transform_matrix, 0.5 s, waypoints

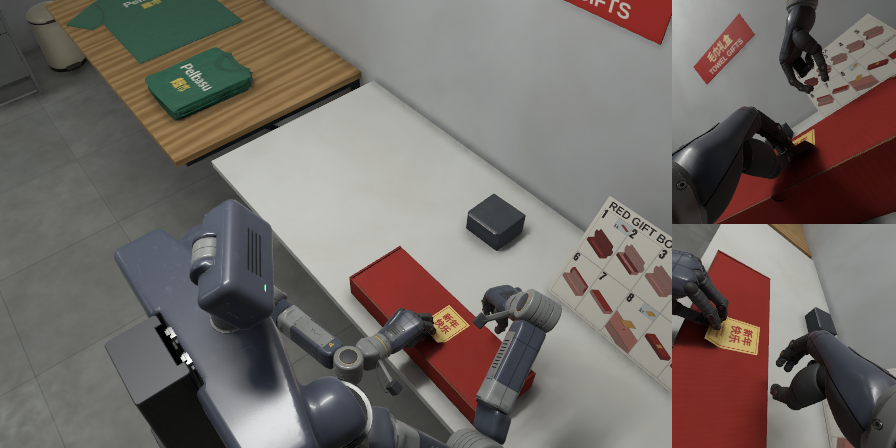R 572 -123 157, 0 1 -100, 40 92 1, 26, tips 15 27 125, 24 67 125, 6 68 125, -10 40 66, -21 39 60. L 464 -23 97, 70 1 -71, -71 -3 -70, 0, tips 14 -41 123, 23 -51 125, 6 -52 124, -10 -43 56, -22 -42 51. Base. Camera -103 -600 1382, 34 58 -74, 81 -58 -7
right matrix: -0.918 0.397 0.004 0.572 0.397 0.918 0.013 -0.123 0.001 0.014 -1.000 0.157; gripper: 0.026; thumb: 0.015 0.027 0.125; index: 0.024 0.067 0.125; middle: 0.006 0.068 0.125; ring: -0.010 0.040 0.066; little: -0.021 0.039 0.060
left matrix: 0.027 -0.709 0.705 0.464 -1.000 -0.026 0.012 -0.023 0.010 -0.705 -0.709 0.097; gripper: 0.000; thumb: 0.014 -0.041 0.123; index: 0.023 -0.051 0.125; middle: 0.006 -0.052 0.124; ring: -0.010 -0.043 0.056; little: -0.022 -0.042 0.051
base: 0.000 0.000 0.000

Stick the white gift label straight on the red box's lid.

right matrix: -0.967 0.256 0.008 0.547 0.257 0.966 0.027 -0.032 -0.001 0.028 -1.000 0.104; thumb: 0.015 0.026 0.125; index: 0.024 0.068 0.126; ring: -0.010 0.040 0.065
left matrix: 0.027 -0.709 0.704 0.464 -1.000 -0.026 0.011 -0.023 0.011 -0.704 -0.710 0.097; thumb: 0.015 -0.052 0.119; index: 0.022 -0.044 0.122; middle: 0.006 -0.047 0.122
